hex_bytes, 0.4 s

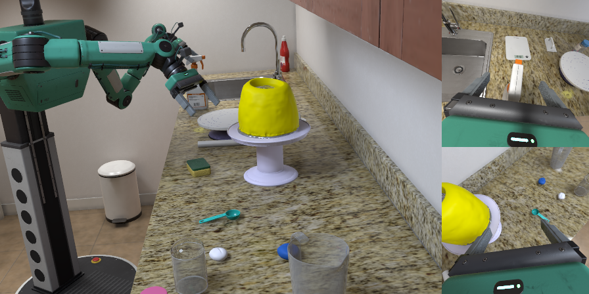R -82 399 1481, 57 72 -40, -57 0 -82, 110. L -167 427 2503, 75 65 -12, -15 0 -99, 110. Base. Camera 687, -3 34 94, 100 8 0

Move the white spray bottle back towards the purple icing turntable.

8008008008008008000008437FF50E800800800000800800800
